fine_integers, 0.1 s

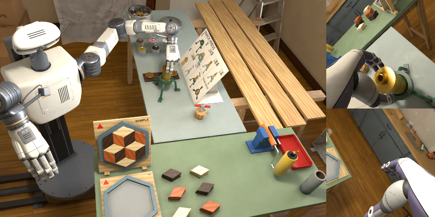R 539 -218 1281, 0 0 -100, 100 0 0, 96, tips 15 -12 123, 21 106 124, 4 106 125, -13 107 122, -28 104 102. L 226 636 996, 0 0 -100, -80 60 0, 62, tips 16 -6 124, 24 -84 126, 6 -83 126, -10 -41 56, -22 -42 51. Base. Camera 1053 -301 2032, -44 50 -75, 68 73 9
53869,-21814,128076,-22209,-22213,14,9600,1494,-1203,12306,2111,10564,12424,395,10632,12533,-1254,10667,12163,-2814,10436,10223,22646,63628,99564,-14047,28095,73,6248,1589,-573,12441,2411,-8380,12564,613,-8262,12564,-977,-4129,5628,-2198,-4180,5092,0,0,0

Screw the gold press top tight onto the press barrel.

53800,-21874,128108,-22212,-22215,-7,9600,1492,-1201,12307,2113,10562,12425,393,10631,12533,-1256,10666,12164,-2815,10434,10224,22544,63642,99664,-20641,23692,73,7289,1489,-373,12441,2411,-8980,12564,613,-8962,12564,-980,-4053,6197,-2098,-3980,5692,-3,-10,-4
